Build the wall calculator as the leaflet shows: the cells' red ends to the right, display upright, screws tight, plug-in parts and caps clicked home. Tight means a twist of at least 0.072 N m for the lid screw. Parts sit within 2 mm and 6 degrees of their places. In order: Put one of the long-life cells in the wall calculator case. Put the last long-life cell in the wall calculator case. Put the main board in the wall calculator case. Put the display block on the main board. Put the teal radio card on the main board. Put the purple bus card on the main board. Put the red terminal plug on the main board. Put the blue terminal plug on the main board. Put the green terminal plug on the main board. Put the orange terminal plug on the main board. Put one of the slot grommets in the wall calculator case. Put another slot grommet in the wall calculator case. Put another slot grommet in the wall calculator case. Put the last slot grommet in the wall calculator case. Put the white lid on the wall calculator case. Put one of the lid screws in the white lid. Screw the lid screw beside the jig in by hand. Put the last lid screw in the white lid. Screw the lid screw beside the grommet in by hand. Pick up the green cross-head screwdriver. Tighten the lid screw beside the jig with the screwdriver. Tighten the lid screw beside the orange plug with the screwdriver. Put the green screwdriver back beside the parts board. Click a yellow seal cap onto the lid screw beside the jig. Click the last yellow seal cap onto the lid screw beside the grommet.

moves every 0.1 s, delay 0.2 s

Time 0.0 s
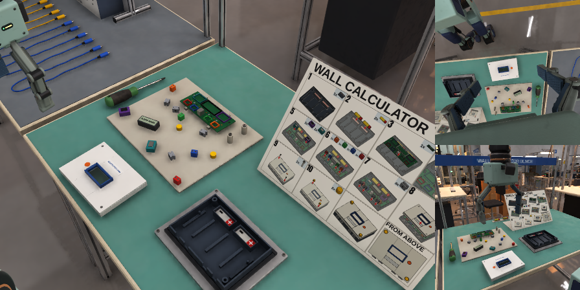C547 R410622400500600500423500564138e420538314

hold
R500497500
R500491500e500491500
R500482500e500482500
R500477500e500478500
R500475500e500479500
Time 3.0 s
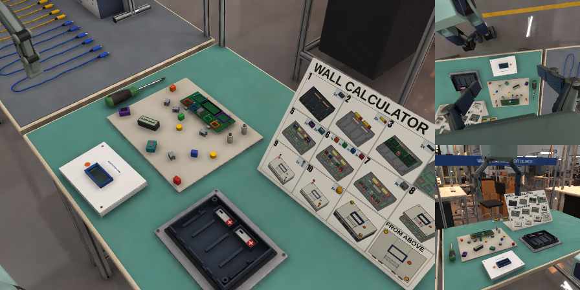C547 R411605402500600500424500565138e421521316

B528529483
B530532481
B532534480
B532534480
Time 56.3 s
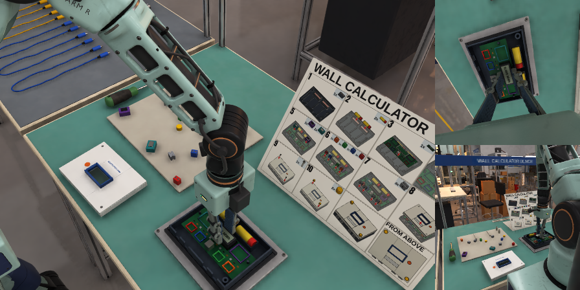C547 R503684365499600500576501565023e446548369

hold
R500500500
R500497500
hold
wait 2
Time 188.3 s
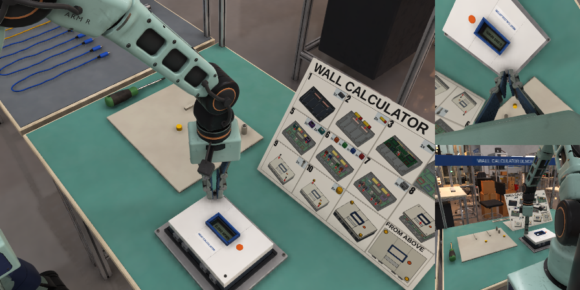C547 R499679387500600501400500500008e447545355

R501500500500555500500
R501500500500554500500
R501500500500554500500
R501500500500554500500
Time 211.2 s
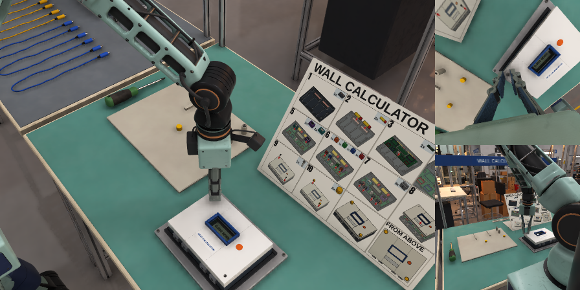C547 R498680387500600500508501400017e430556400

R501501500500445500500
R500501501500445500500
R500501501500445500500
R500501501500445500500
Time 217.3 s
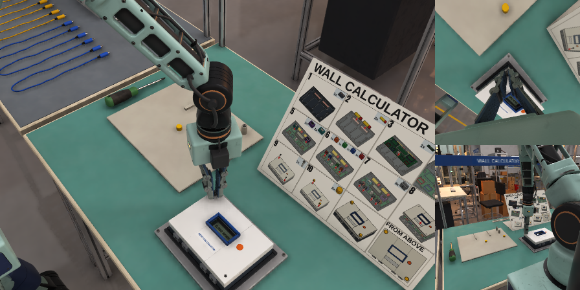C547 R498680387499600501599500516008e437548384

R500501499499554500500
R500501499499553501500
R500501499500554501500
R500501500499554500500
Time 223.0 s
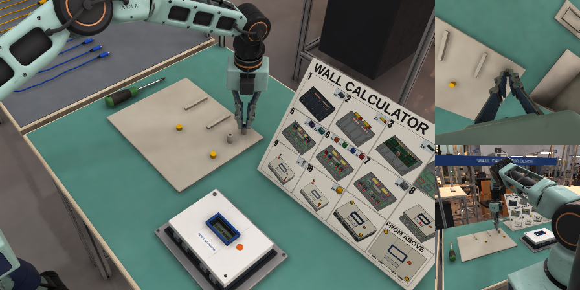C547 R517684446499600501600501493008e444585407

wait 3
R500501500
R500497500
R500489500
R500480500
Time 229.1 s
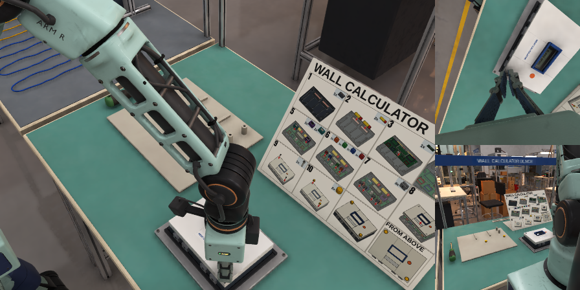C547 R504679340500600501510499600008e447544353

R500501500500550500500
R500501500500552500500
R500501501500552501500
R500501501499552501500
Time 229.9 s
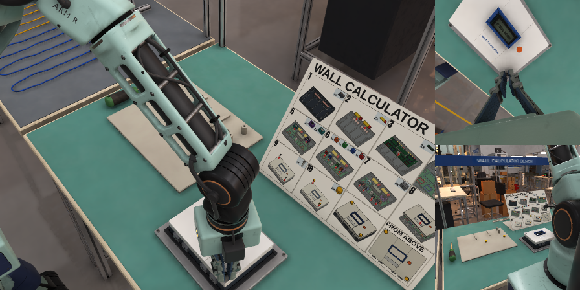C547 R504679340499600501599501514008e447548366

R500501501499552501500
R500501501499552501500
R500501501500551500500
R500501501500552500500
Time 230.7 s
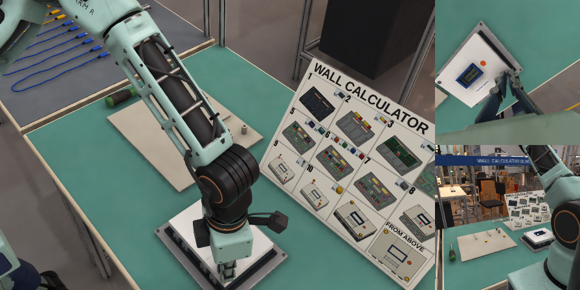C547 R504679340500600501515501401008e448557382

R501501500500530501500
R501501500500511500500
hold
hold
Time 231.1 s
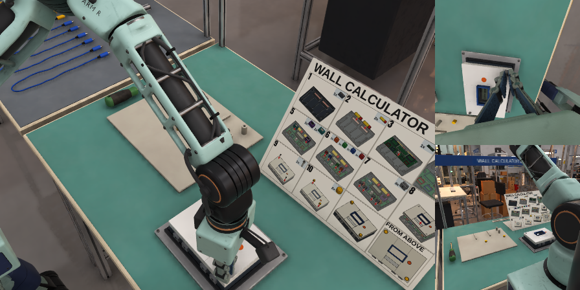C547 R504679340499600501453501412008e448562387

R500501500499496500509
R500501500499491500500e500501501
R500501500500474500500
R500500500500457500500
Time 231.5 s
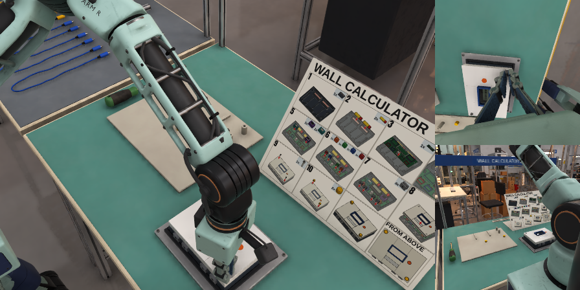C547 R504679340500600501453500412010e448562388

R500500499500449500500
R500500500500448500500
R500500500500448500500
R500500500500448500500
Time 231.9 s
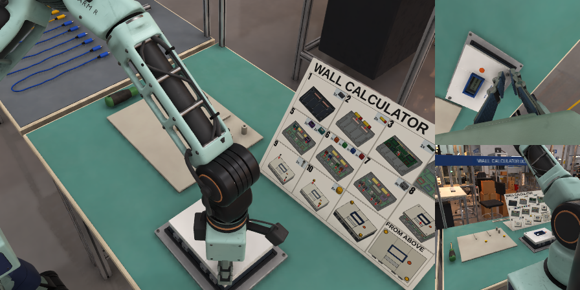C547 R504679340499600500506500400017e448558383

R500500500500449500500e499490485
R500500500500448500500
R500500500500449500500
R500500500501449500500
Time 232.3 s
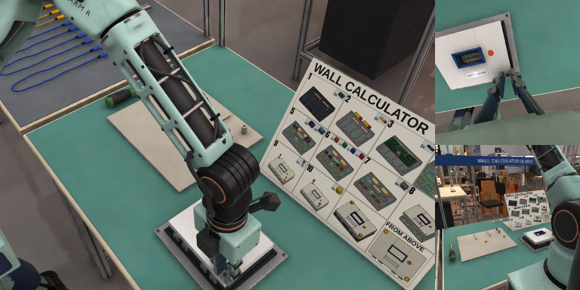C547 R504679340499600500575501434017e448553376

R500501500501449500500
R500501499500449500500
R500501500500448500500
R500501500500448500500
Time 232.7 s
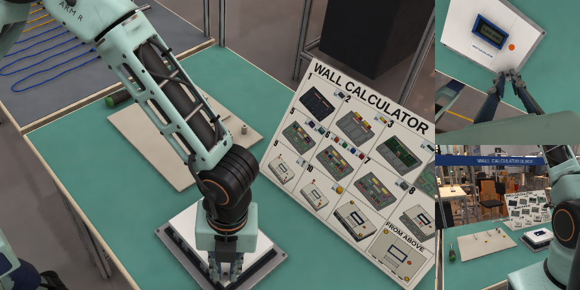C547 R504679340499600501600500505017e448549368

R500501500500449500500
R499501501500449500500
R499501500500448500500
R499501500500448500500
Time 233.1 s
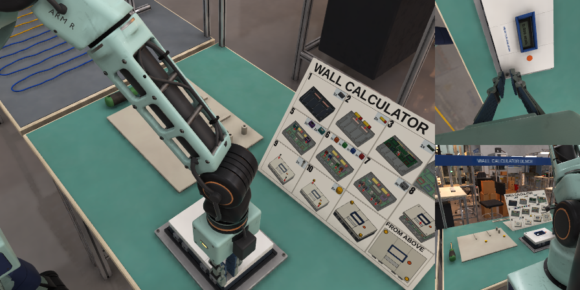C547 R504679340500600500568500574017e447546360

R499501500500449500500
R499501500500448500500
R500501499500448500500
R500501499500449500500
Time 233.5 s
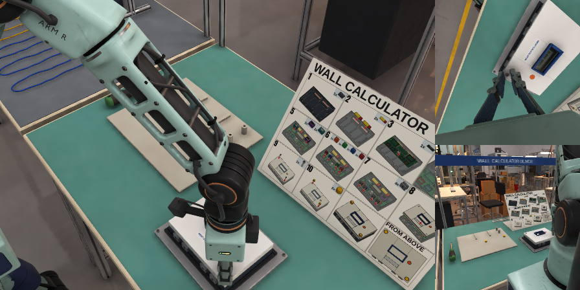C547 R504679340500600501497499600017e447544352

R499501499500448500500
R499501499500448500500
R500501499500448500500e500500486
R500501500500449500500
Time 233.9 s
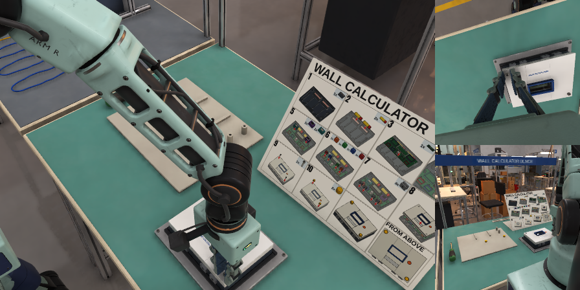C547 R504679340500600501427500568017e446543344

R500501500500449500500
R500501499500448500500
R500501500500449500500
R500501501500452500483
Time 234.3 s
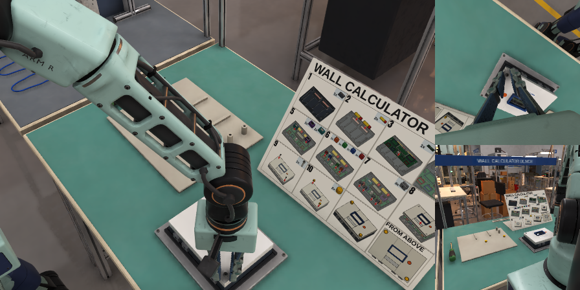C547 R504679340500600501400500497017e446543337

R500501501500473500500
R500501501500499500500
R500500500500524500500
R500500500500543500500
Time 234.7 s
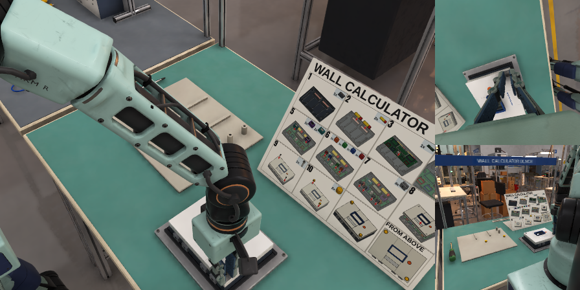C547 R504679340500600500421500439009e446544331

R500500500500551500500
R500500500500552500500
R500500500500552500500
R500500500500552500500
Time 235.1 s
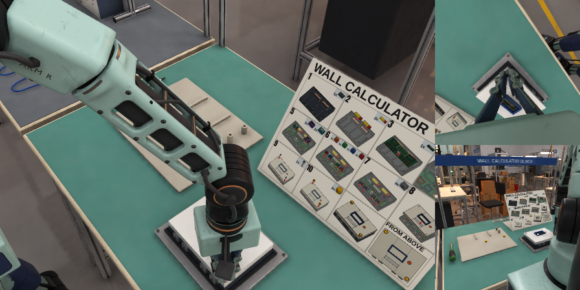C547 R504679340500600501401500487008e446543336

R500500501500552500500
R500500501500552500500
R500500500500552500500
R500500500500552500500
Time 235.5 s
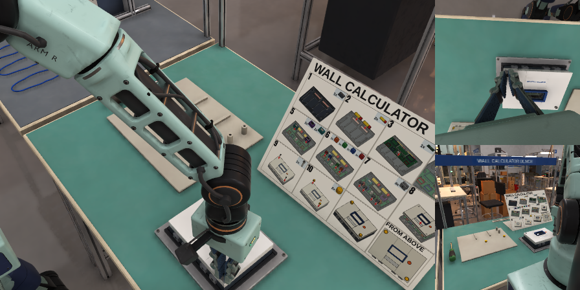C547 R504679340500600501421500561008e446543343

R500500500500551500500
R500500500500552500500
R501500500500552500500
R501500500500552500500
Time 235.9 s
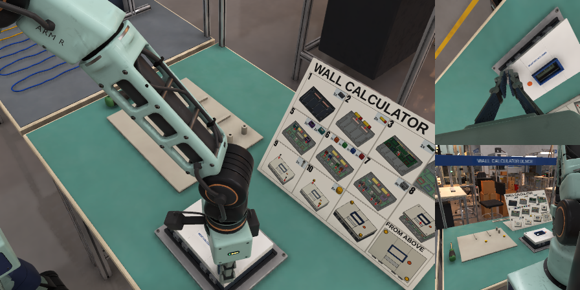C547 R504679340500600500486500599008e447544351

R501500500500553500500
R500500500500552500500
R500500500500552500500
R500500500500552500500
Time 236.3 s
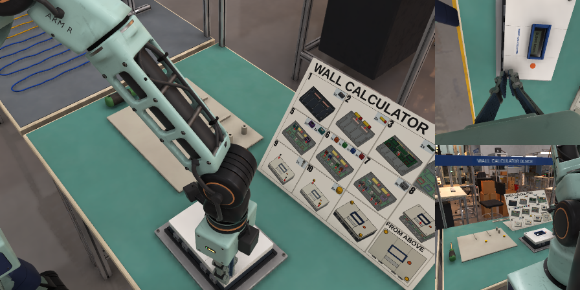C547 R504680340500600500560500580008e447546359

R500500500500553500500
R500500500500552500500e501510522
R500500500500553500500
R500500500500553500500
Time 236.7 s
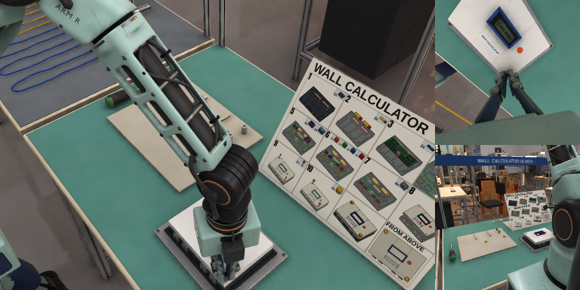C547 R504680340499600501599500515008e448548367

R500500500500552500500
R500500500500551500500
R500500500500552500500
R500500501500552500500
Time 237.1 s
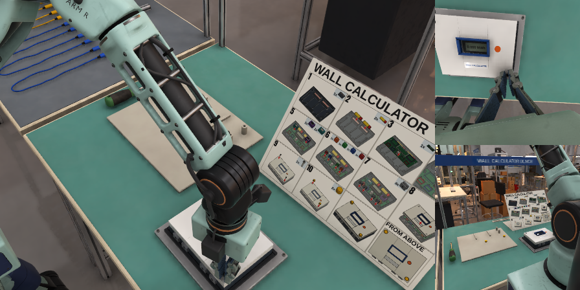C547 R504680340499600501581501441008e448553375

R500500501500553500500
R500500501500553500500
R500501501500552500500
R500500501500548500500
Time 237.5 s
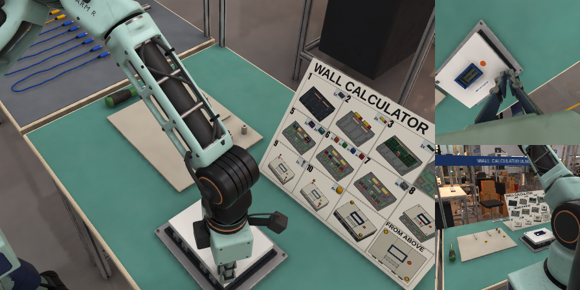C547 R504680340499600501516501401008e448558383

R500500501500531500500
hold
hold
hold
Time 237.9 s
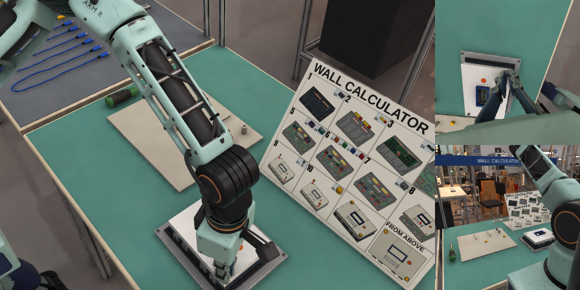C547 R504680340499600500453500412008e448563388

R500500500500497500514
R500500500500491500509e501500499
R500501500500474500500
R500501501500458500500
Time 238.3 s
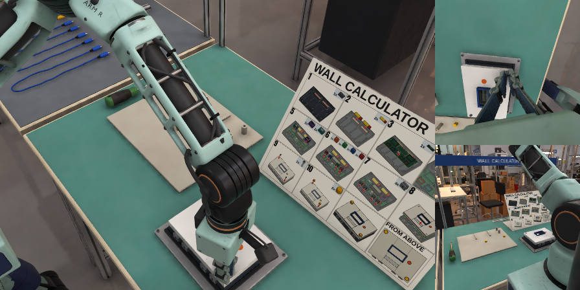C547 R504680340499600500453500412009e448563388

R500501500500450500500
R499501499500447500500
R499501499500448500500
R499501499500447500500
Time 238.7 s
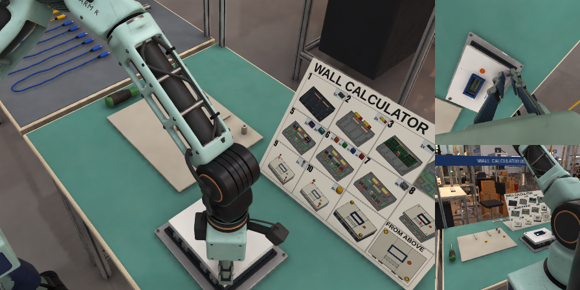C547 R504680340500600500506500400017e448559384

R500501499500448500500
R500501499500448500500e500491484
R500501498500448500500
R500501499500449500500
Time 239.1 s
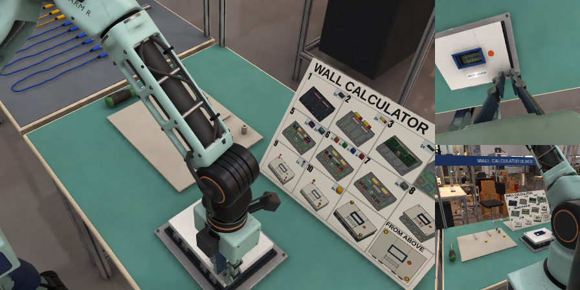C547 R504679340499600501574501433017e448553376

R500501500500448500500
R500501501500448500500
R499501501500449500500
R500501500500449500500
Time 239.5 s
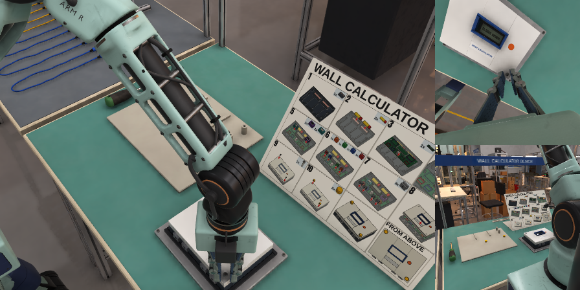C547 R504679340499600501600501505017e448549368

R500501499500449500500
R500501500500448500500
R499501500500448500500
R499501500500448500500
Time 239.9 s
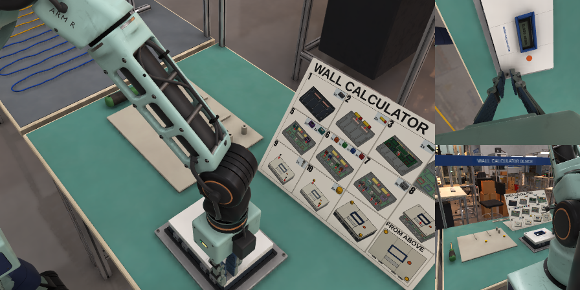C547 R504679340500600500568500574017e447546360

R499501500500449501500
R499501500500449501500
R500501499500449500500
R500501500500448500500
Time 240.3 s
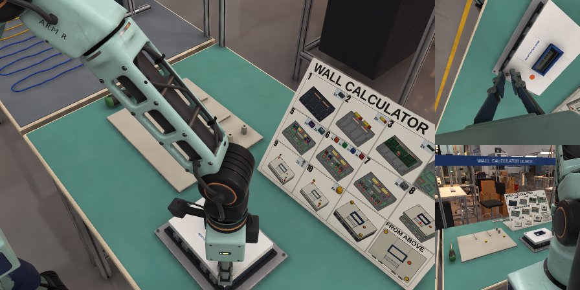C547 R504679340500600501496499600017e447544352

R499501499500449500500
R500501499500449500500
R500501499500448500500
R500501500500448500500
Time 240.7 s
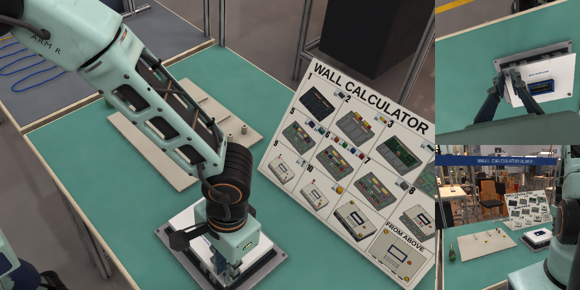C547 R504679340500600500427500569017e447543344

R499501500500448500500
R500501499500449500500e500501485
R500501499500449500500
R500501500500452500483
